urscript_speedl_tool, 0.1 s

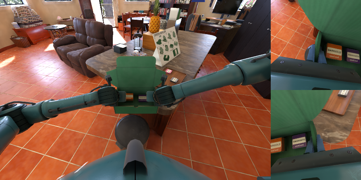R 108 418 387, 1 75 66, 100 0 0, 9. L -101 420 390, -1 75 67, 100 1 0, 9. Base. Head 0 43. Camera 509, 0 68 73, 100 0 0

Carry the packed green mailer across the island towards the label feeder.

speedl(in_tool([0.000, 0.000, 0.000, 0.00, 0.00, 0.00]), a=5) # right
rq_move(241) # right
speedl(in_tool([0.000, 0.000, 0.000, 0.00, 0.00, 0.00]), a=5) # left
rq_move(243) # left
set_base([-0.020, 0.161, -0.15])
set_head([0.00, 0.00])
